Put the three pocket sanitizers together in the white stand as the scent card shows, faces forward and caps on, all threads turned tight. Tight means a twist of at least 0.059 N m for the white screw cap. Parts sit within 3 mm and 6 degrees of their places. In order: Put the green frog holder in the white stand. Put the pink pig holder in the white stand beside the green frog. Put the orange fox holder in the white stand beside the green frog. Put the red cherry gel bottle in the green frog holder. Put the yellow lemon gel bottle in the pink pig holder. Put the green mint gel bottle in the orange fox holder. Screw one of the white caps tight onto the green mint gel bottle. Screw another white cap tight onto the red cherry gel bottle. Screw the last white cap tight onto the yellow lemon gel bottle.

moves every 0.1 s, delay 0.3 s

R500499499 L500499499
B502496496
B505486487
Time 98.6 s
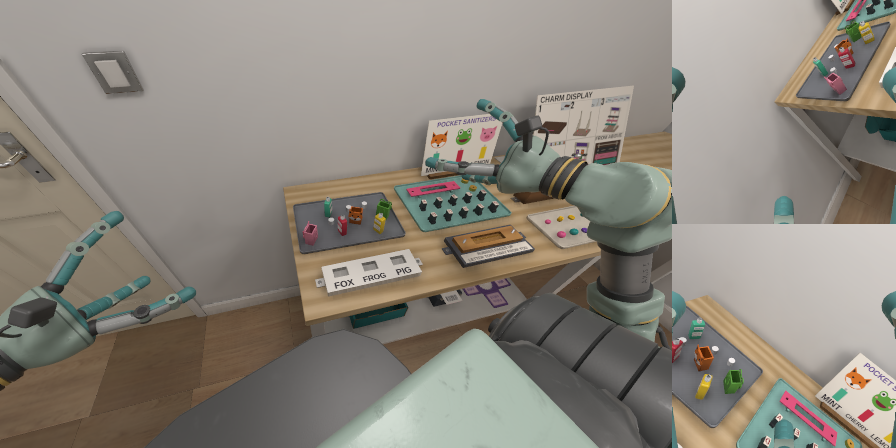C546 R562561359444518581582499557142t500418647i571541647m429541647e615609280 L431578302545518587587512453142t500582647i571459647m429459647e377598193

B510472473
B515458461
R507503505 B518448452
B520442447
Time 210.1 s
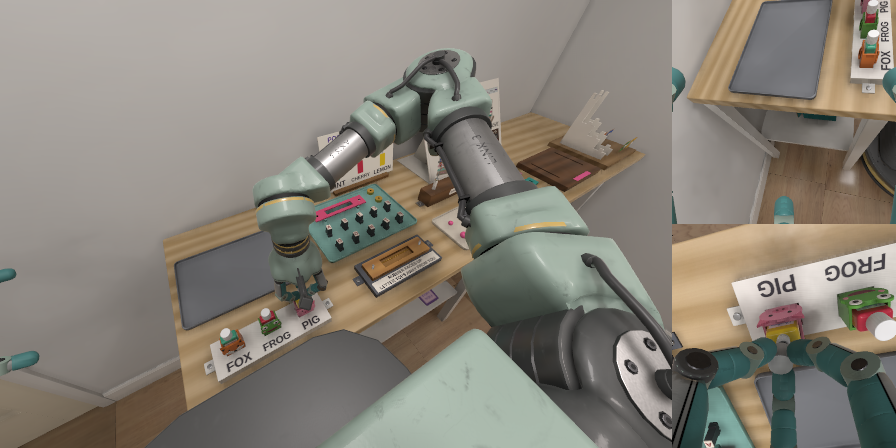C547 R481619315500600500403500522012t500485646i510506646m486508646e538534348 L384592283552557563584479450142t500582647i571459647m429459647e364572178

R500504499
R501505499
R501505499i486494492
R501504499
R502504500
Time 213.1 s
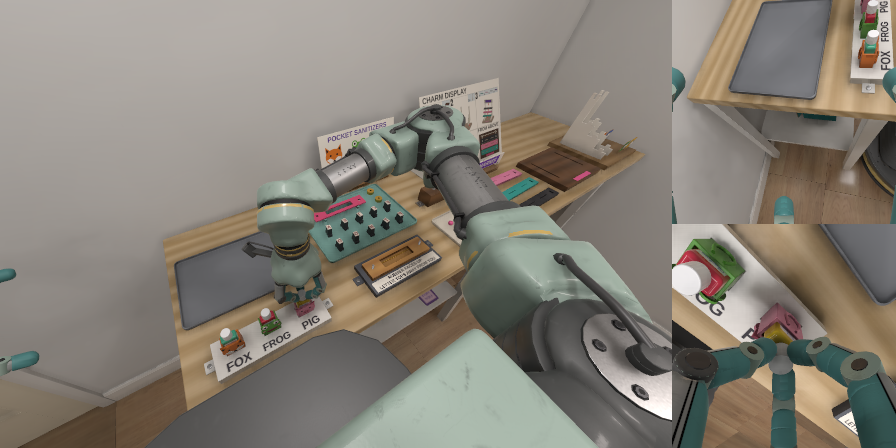C547 R481623316500600500589500546012t500485646i510506646m486508646e542557350 L384592283552557563584479450142t500582647i571459647m429459647e364572178

R502499499500574500500
R502500498500574500500e500529496
R502500498500574500500t499512494
R502500498500574500500
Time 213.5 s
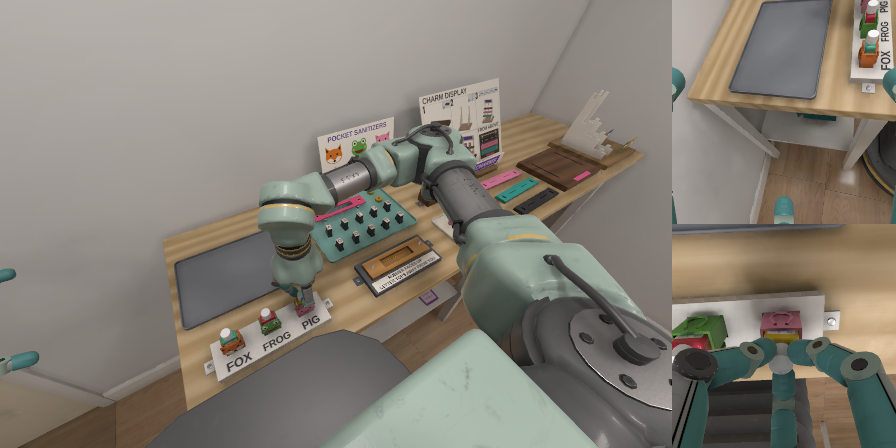C547 R481623316500600500593500463012t500485646i510506646m487508646e543564350 L384592283552557563584479450142t500582647i571459647m429459647e364572178

R501499498500574500500
R501500498500574500500
R501500498500573500500
R501500498500572500500
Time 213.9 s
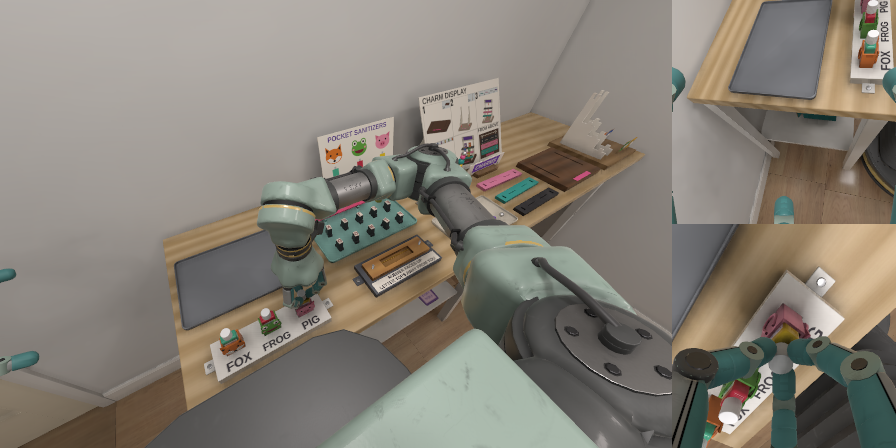C547 R482623316500600500542500409012t500485646i510506646m487508646e543574348 L384592283552557563584479450142t500582647i571459647m429459647e364572178

R500500498500571500500
R500500499500571500500e496512496
R500500499500564500500
R500499500500543500500
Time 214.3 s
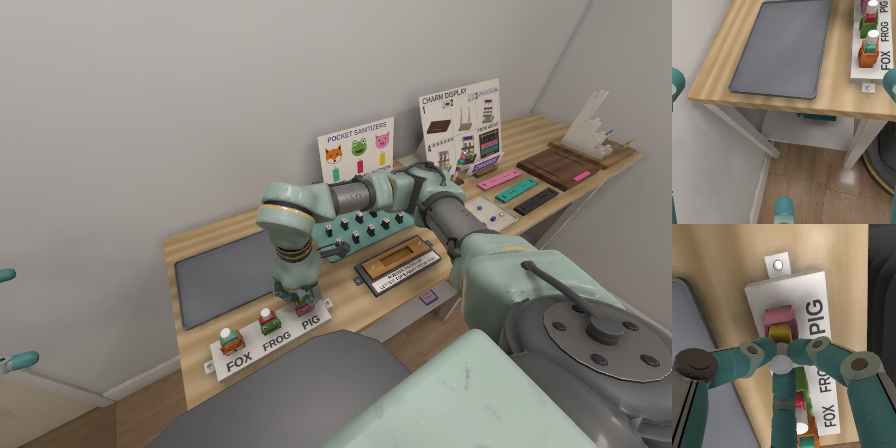C547 R482623315500600500460500408012t500485646i510506646m487508646e542582346 L384592283552557563584479450142t500582647i571459647m429459647e364572178

hold
R501499500500507500500t499509495i490496495m513490491
Rt499508496i492497496m512491492
R502499500500500500500t499508496
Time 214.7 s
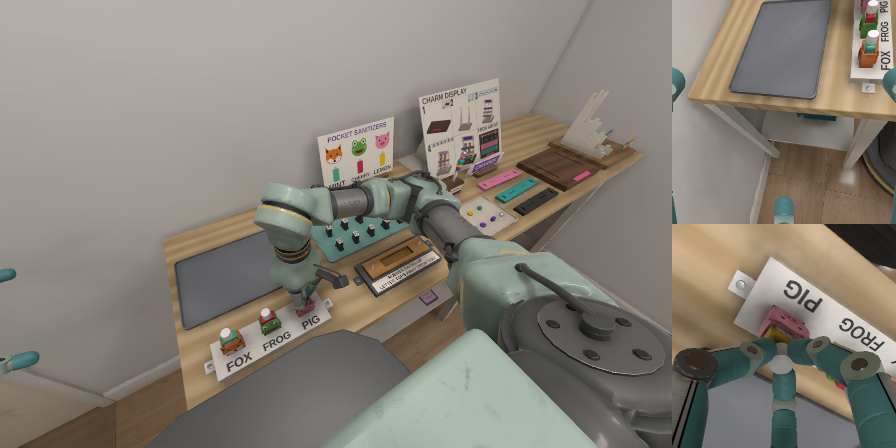C547 R481623315500600500412500453012t500485646i510506646m487508646e541584345 L384592283552557563584479450142t500582647i571459647m429459647e364572178

Rt499507497i493497497
R501499500500498500500t500503498i497499498m505496497
R501499500500496500500t500499500i499500500m499500500e500493502
R501499500500480500500t500498500i501501500m498501500e502479507
